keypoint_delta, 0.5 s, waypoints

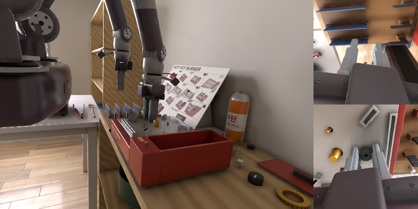R -11 188 626, 0 100 1, -53 -1 85, 25. L -152 111 802, -1 100 0, 16 0 -99, 30. Base. Camera 262, 2 22 98, 100 -7 0

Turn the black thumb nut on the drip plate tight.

R499501500487500500515500499 L500500500500500500500500500 B500500500
